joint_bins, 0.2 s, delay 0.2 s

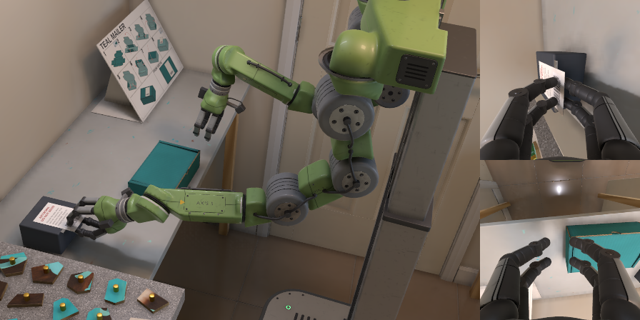R joints -7 -31 79 63 45 -124 -39, 492 -133 123, 21 7 -98, -1 100 7, 29, tips 19 -22 147, 18 23 147, -18 23 146, -18 -23 147. L joints 16 -17 57 48 33 -36 -18, 672 314 75, 86 3 -50, -50 -2 -86, 5, tips 18 9 146, 18 -12 146, -18 -11 146, -18 9 146. Torso joints 729. Base. Camera 17 1251 1135, 20 -77 -61, -95 -31 7

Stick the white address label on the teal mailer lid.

128 128 128 128 128 128 128 60 128 128 128 128 128 128 128 128 128 128 128 128 128 128 128 128 128 128 128 0 128 128 126 128 132 126 128 133 126 128 126 127 128 128 128 128
